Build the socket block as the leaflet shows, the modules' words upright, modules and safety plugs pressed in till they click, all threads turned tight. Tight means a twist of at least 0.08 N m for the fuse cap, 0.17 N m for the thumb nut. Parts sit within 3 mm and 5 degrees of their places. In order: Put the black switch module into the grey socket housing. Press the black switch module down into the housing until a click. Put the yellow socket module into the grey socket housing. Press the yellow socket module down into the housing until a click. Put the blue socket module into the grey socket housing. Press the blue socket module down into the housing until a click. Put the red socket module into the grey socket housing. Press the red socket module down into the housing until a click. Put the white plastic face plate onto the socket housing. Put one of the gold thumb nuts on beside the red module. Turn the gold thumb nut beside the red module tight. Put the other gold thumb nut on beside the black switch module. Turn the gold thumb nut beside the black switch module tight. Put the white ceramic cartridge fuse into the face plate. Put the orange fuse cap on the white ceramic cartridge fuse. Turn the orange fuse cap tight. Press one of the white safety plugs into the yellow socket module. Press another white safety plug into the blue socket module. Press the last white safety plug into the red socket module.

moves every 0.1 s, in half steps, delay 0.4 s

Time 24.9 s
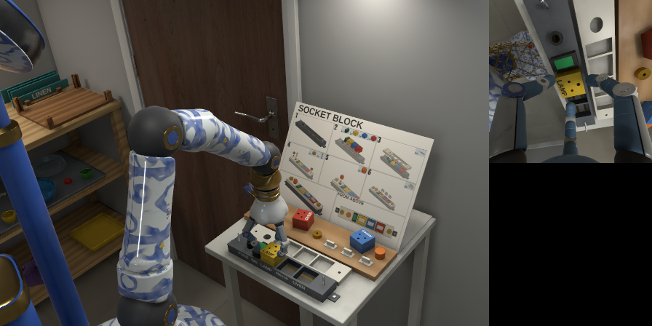C531 R500714502501600500600499503053t500466647i530517647m470517646e453605453

Rt500505500i495498500m504498500
Rt500505500i495498500m505497500
Rt500505500i496497500m505497500
Rt500505500i496497500m504497500
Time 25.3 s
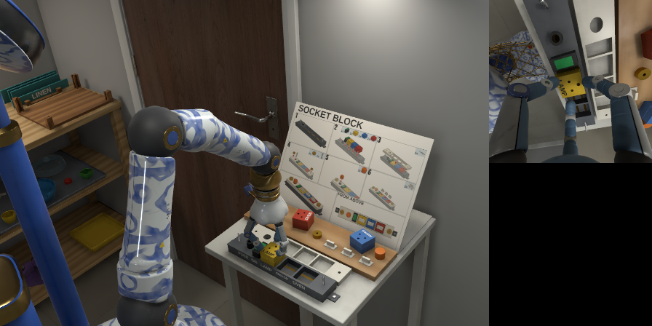C531 R500714502501600500600499503043t500471647i525514647m473515646e453605453

Rt500505500i496497500m505497500
Rt500505500i495497500m505497500
Rt500505500i495497500m505497500
Rt500505500i495497500m505497500
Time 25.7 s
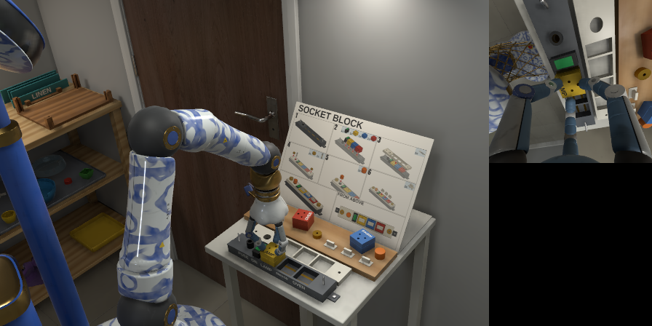C531 R500714502501600500600499503030t500478647i520512647m478513647e453605453

Rt500505500i495497500m505497500
Rt500505500i495497500m505497500
Rt500505500i495497500m505497500
Rt500505500i495497500m505497500
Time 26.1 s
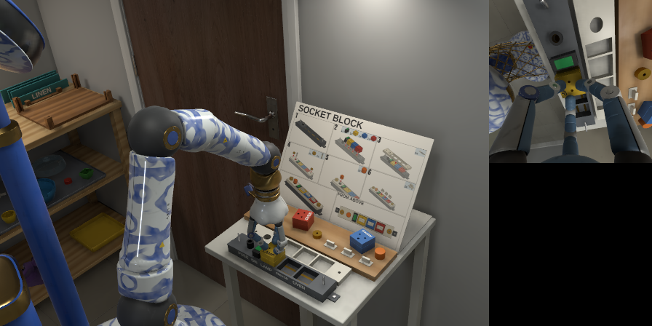C531 R500714502501600500600499503018t500484647i515508647m484509647e453605453

Rt500505500i495497500m505497500
Rt500505500i495498499m506497499
R500506500t500502499i496498498m504498498
R500514500t500505497i493496496m507496496
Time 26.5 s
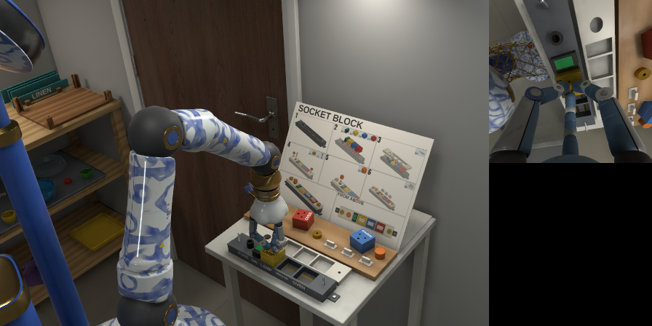C531 R500714502501600500600499503006t500490647i509505647m489506647e453605453

R500518500t500505497i493495496
R500520497e499506514
R500520500t500509496i489493494m511494494
R498522499t500513494i484490490m515491491
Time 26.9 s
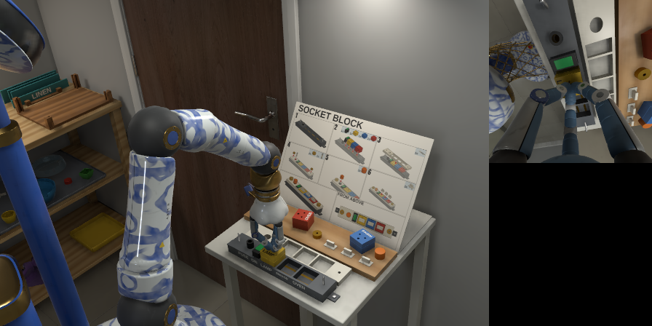C531 R500714502501600500600499503000t500493648i507504648m493504648e453605453

R500528497t500513493m515491490
R500528497i484490490
hold
R500526497
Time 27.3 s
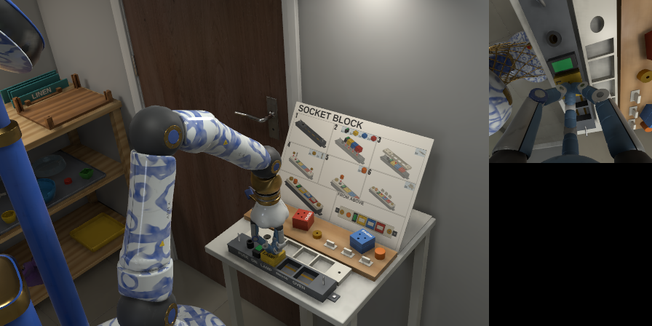C531 R500716503501600501600499503000t500493647i506504647m493504647e453606455

hold
hold
R500510497t500510495i486492492m513493492
R504494498497498500500t500503497i495496496m506497496
R520484500497490500500t500495499i504502499m497502499
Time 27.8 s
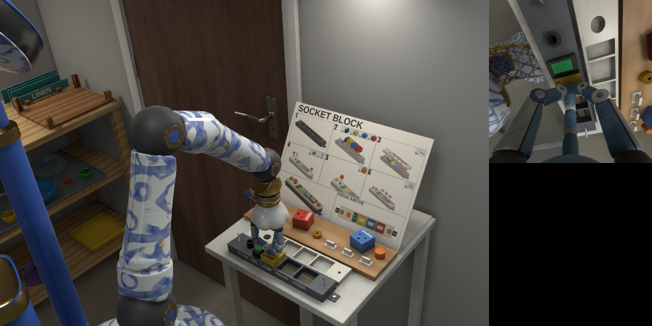C531 R500718502501600501600499503000t500494647i505504647m494503646e454606456

R542476505500474500500t500498500i502501500m499501500
R559482509500440500500t500493500i506504500m494504500
R567490509500408500500t500489501i510506501m490506501
R568496508500392500500t500484500i514508500m486508500
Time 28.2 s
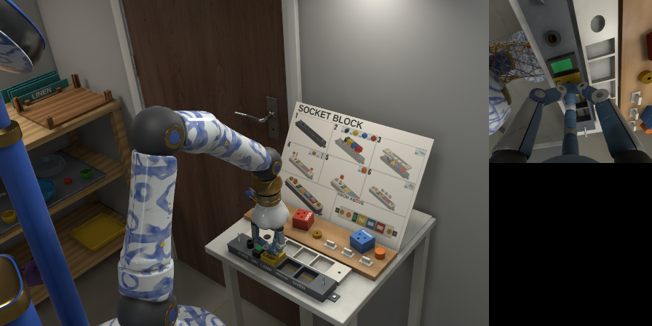C531 R501717502501600500600499504000t500493647i506504647m493504647e454607456

R568498508500388500500t500482500i516509500m484509500
R567498509500386500500t500482500i517509500m483510500
R564496510500386500500t500484500i515508500m485509500
R565496508501386498500t500490500i510506500m490506500
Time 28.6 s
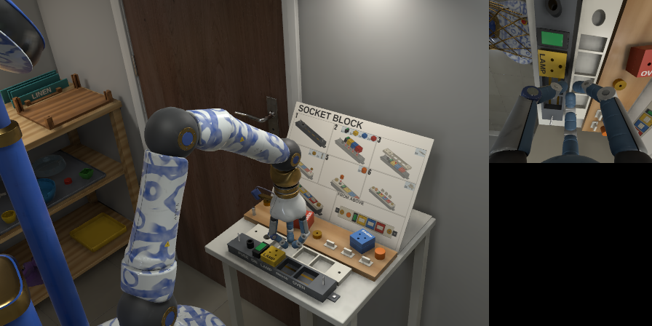C531 R511714504501600500591499542010t500486646i511507647m489507646e459608457

R565498508502386501500
R567498509502386501500
R567498509501386498500
R565496508501386498500
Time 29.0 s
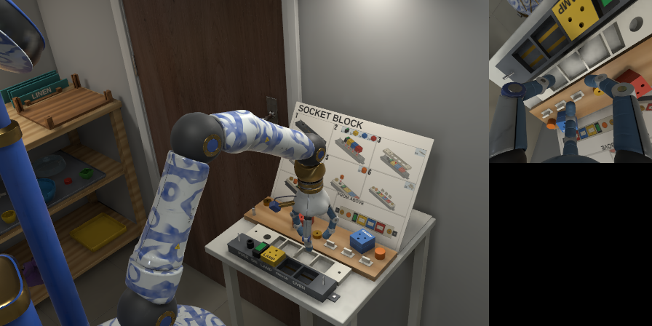C531 R527713506501600500521500598057t500463647i531518647m469518646e470613459

R565498508501388498500e550536501
R569500509501398498500
R567500509501414498500
R553502507500448500500
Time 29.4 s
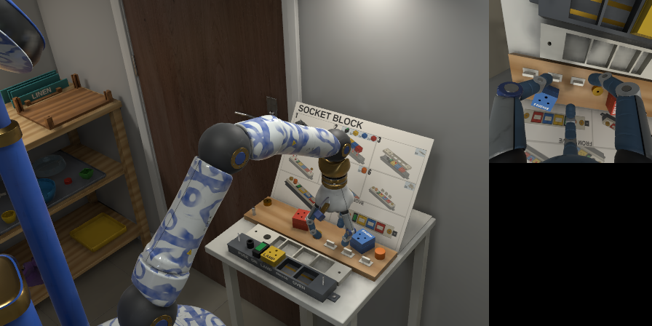C531 R541712507500600500442500582064t500460647i534520647m465520646e482619458

R536504506500478500500
R518506504
R507506501
hold
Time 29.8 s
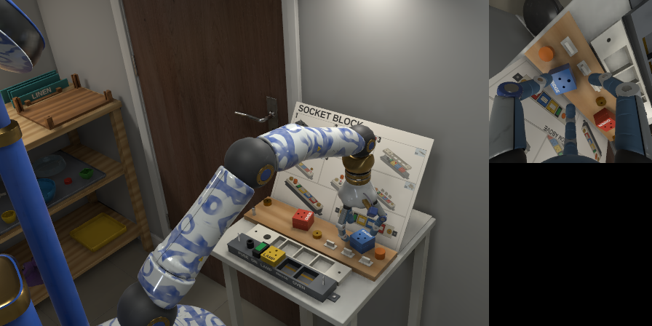C531 R555712509501600500404501527064t500460647i534520647m465520646e493628459

R500502500
hold
R500500500
hold
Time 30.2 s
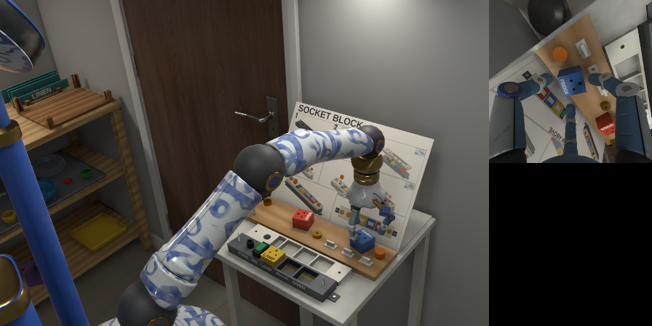C531 R558713510500600500403500523064t500460647i534520647m465520646e497633460

hold
R500514500
R500528500
R498528499
R498520499
hold
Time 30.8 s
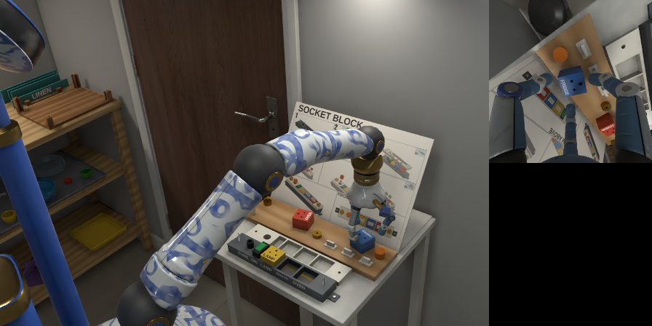C531 R558713510501600500403501523064t500460647i534520647m465520646e497633460

hold
R500500500
Rt500505500i496497500m504498500
hold
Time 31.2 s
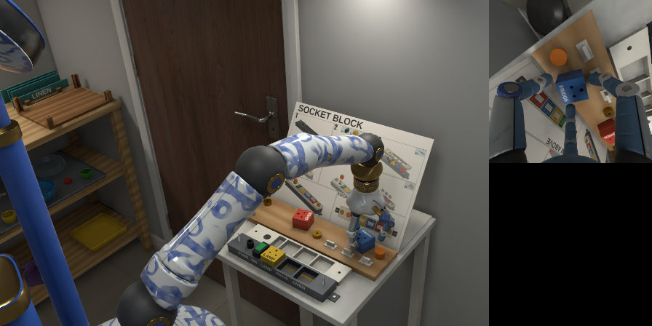C531 R558718510501600500403501523064t500460647i534520647m465520646e497634460

Rt500505500i496497500m504498500
Rt500505500i495497500m504497500
Rt500505500i495498500m504497500
Rt500505500i495498500
Rt500502499i497498499
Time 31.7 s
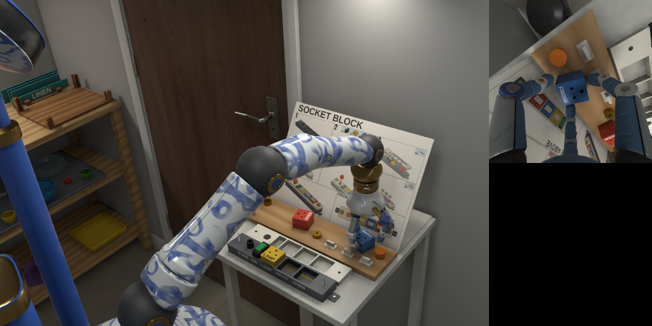C531 R558719509501600500403501523060t500462647i533519647m467519646e497634460

Rt500506498i492494497m508495498
Rt500510496i487491494m514492495
Rt500512496i486491494m515492494
Ri487492495m514492495
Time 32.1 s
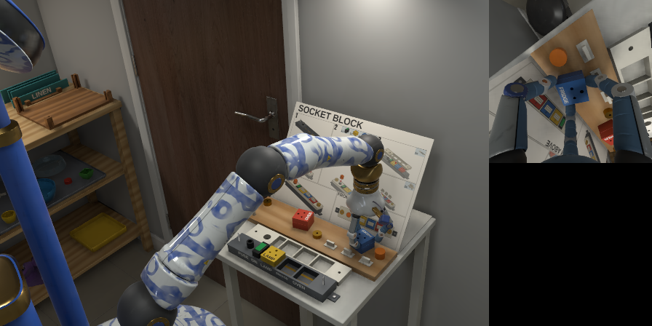C531 R558719509501600500403501523051t500467647i529517647m470517647e497634460

Rm513492495
hold
hold
R497480498
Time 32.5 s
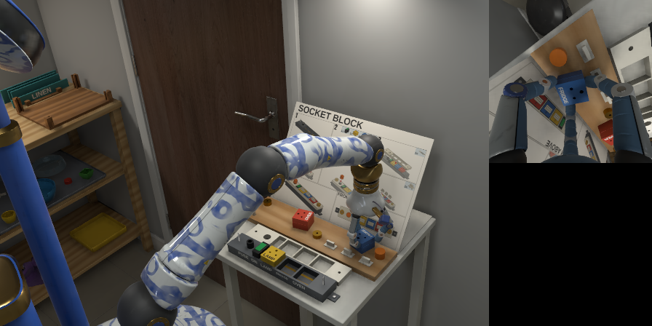C531 R558719510501600500403501523049t500468646i528516646m472517646e497634460

R490464497500504500500
R467460490500528500500
R447470483500558500500
R439480480500584500500
R444490481500600500500
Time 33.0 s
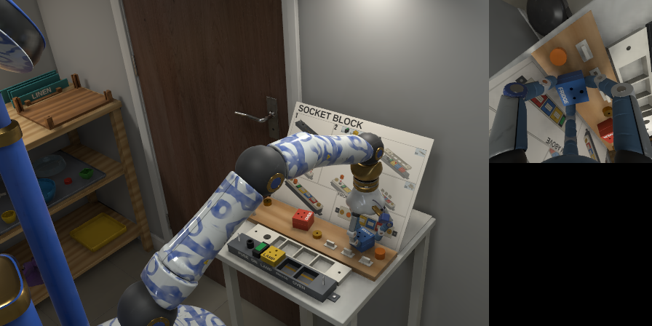C531 R558716509501600500403501523049t500468646i528516646m472517646e497633460

R448496482499606502500
R448498482499608502500
R447498483499606502500
R447498483499606502500
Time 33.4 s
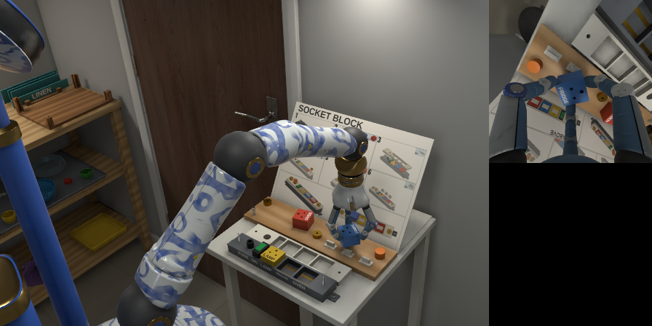C531 R547711506501600500423501564049t500468646i528516646m472517646e489623458

R447496483499606502500
R446496481499608502500
R448498482499606502500
R447498483499606502500
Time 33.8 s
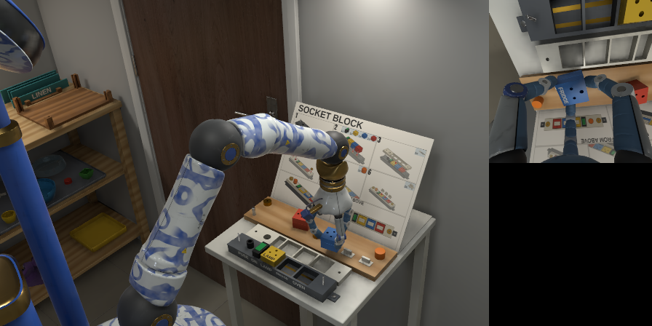C531 R536711503501600500490500600049t500468646i528516646m472517646e478616457

R447498483499606502500
R447498483500604500500
R445498482500594500500
R445500482499578502500i488491496m512491496
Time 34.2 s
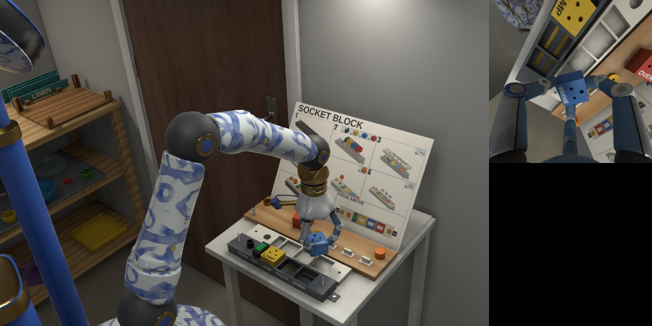C531 R526710499501600500555499583049t500468646i528516646m472517646e469611456

R456502485499546502500
R470504489499518502500
R487506494
R494506498
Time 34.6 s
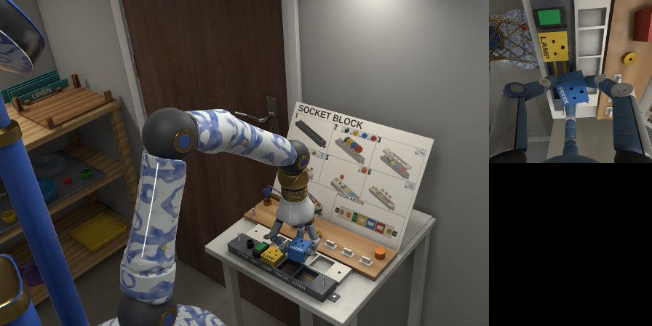C531 R514710495501600501598499518049t500468646i528516646m472517646e459606453

hold
R500502500
hold
hold
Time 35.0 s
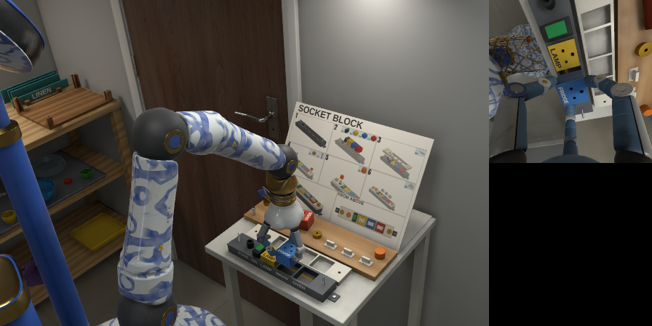C531 R508711494500600500600500503049t500468646i528516646m472516646e456605450

hold
R500504500
R500510500
R501514498501502498500
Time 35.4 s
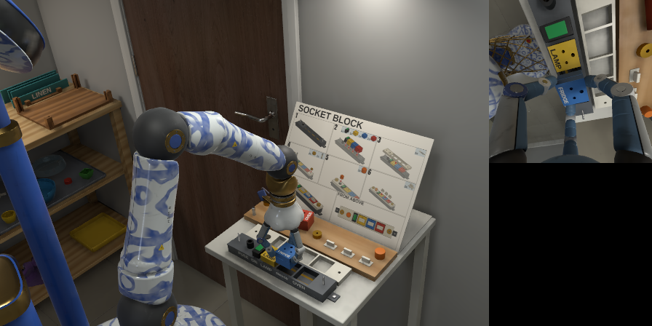C531 R508712494500600500600500504049t500468646i528516646m472516646e456605450

R501514498
R501514498
R500514500
R500514500
R500512500m512490495
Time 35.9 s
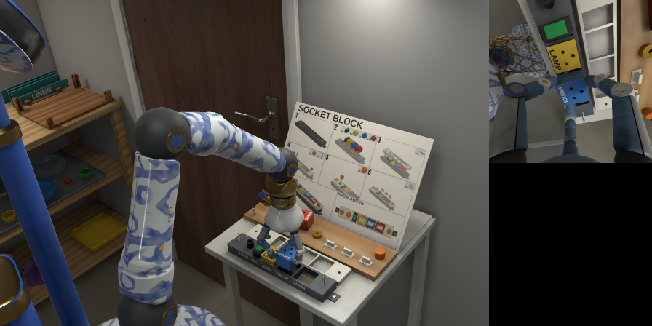C531 R508714494500600501600500503049t500468646i528516646m472516646e456605451

hold
R500502500
hold
hold
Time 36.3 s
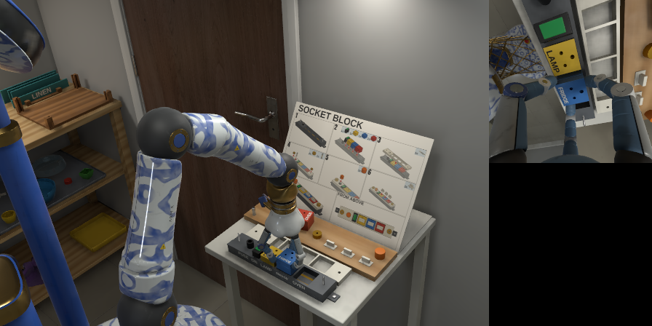C531 R508717494500600501600500503049t500468646i528516646m472516646e457606452

Rt500506498i494496498m506495498
Rt500501500i499500500m500500501
Rt500499500i501500500m499500500
Rt500499500i501501500m499501500
Rt500498500i502501500m498501500
Rt500498500m498501500
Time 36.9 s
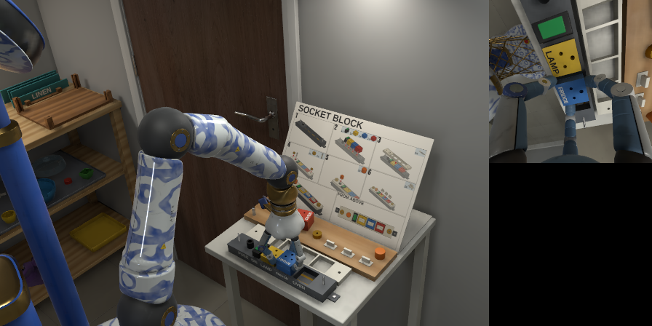C531 R508718494500600501600500503049t500467646i528516646m471516646e458606453

hold
Ri502501500
R500494500
R500486500
R503480500
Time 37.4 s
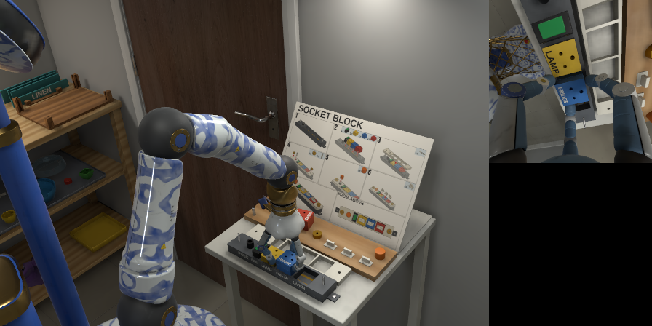C531 R508718494500600501600500503054t500465647i530517647m469517647e458606453

R506478499
R507484501
R504492498498500499500
R501498498
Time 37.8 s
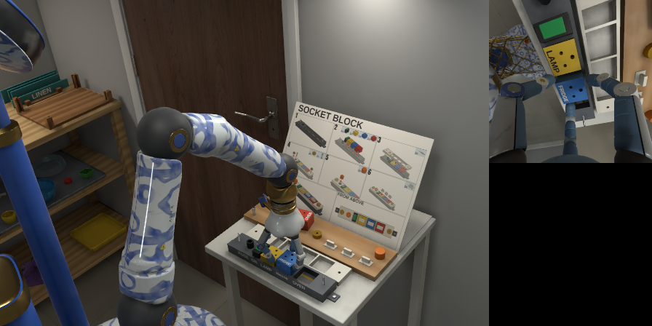C531 R508716494500600501600500503057t500464647i532518647m468518647e457606452

hold
Rt500505500i495498500m505498500
hold
Rt500505500m505498500
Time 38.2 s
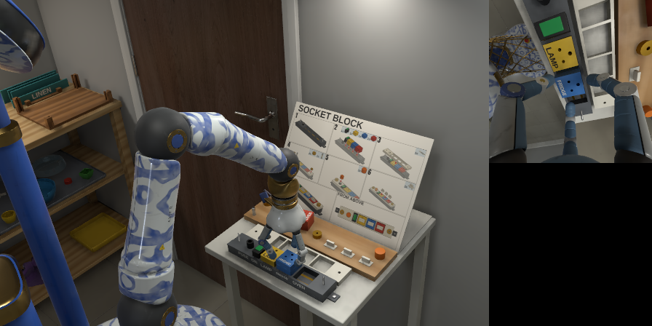C531 R509713493501600500600499503057t500464647i532518647m468518647e457605451

Rt500505500i496497500m504497500
Rt500505500i496497500m504497500
Rt500505500i496497500m504497500
Rt500505500i496498500m505497500
Rt500505500i496498500m505498500
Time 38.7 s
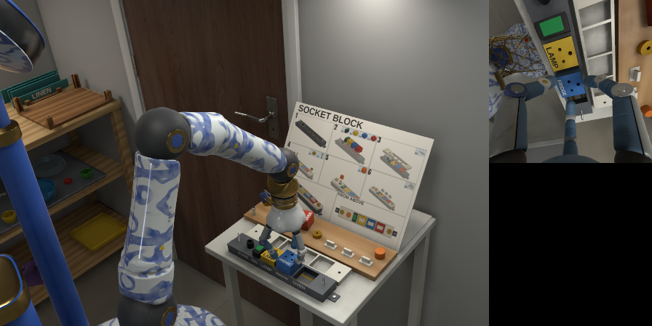C531 R509713493501600500600499503048t500468647i528516647m472516647e457605451

Rt500505500i496498500m505498500
Rt500505500i496498500m505497500
Rt500505500i496497500m504497500
Rt500505500i496497500m505497500
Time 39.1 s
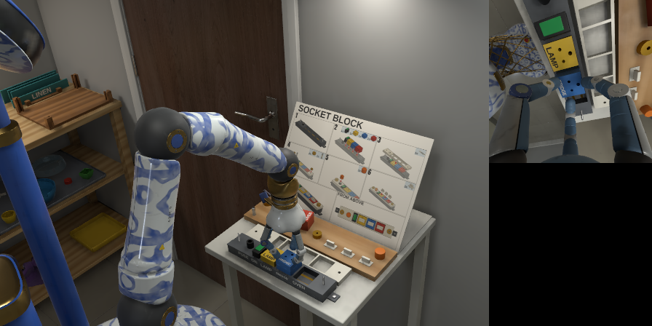C531 R509713493501600500600499503037t500474647i524513647m477513647e457605451

Rt500505500i495497500m505497500
Rt500505500i495498500m505497500
Rt500505500i495498500m505497500
Rt500505500i495497500m505497500
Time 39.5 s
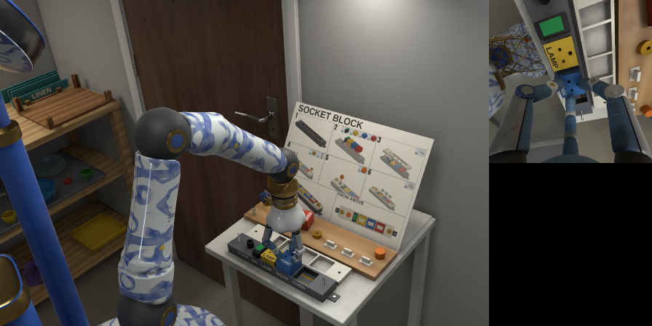C531 R509713493501600500600499503026t500480647i519511647m482510647e457605451

Rt500505500i495497500m505497500
Rt500505500i495497500m505497500
Rt500505500i495497500m505497500
Rt500505500i495497500m505497500
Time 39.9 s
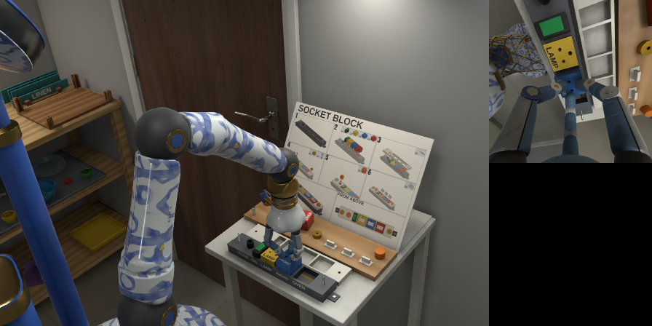C531 R509713493501600500600499503013t500486647i514508647m488507647e457605451

R500504500i495497499m504498499
R500510500t500505498i494497497m507496496
R500516500t500506497i494496496
R500518500t500507496i492495495m509494495
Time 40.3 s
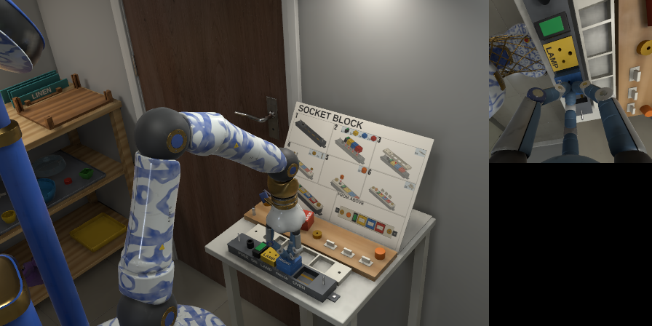C531 R509713493501600500600499503002t500492647i509505647m493504647e457605451

R500522500t500511494i487492492m514491491e502506517
R500522500t500513493i484491490m517490489
R499526502
R499530502
